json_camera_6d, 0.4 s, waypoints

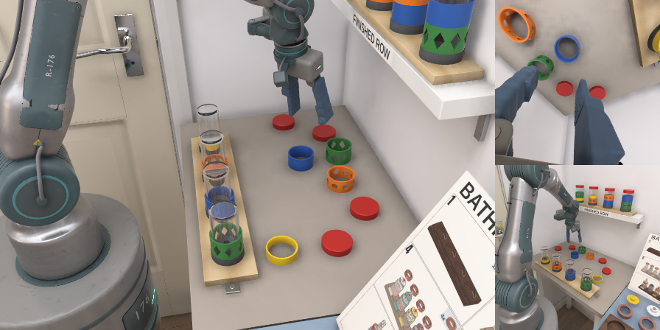R 105 -122 1041, 14 68 72, -78 -37 50, 63. Camera 639, -5 -80 -59
{"arm": {"position": [0.105, -0.122, 1.041], "rotation": [-0.607, 0.633, -0.481, -0.783, -0.370, 0.501], "gripper": 0.063}}

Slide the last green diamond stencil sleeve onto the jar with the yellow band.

{"arm": {"position": [0.177, -0.085, 1.058], "rotation": [-0.595, 0.677, -0.433, -0.781, -0.360, 0.510], "gripper": 0.063}}
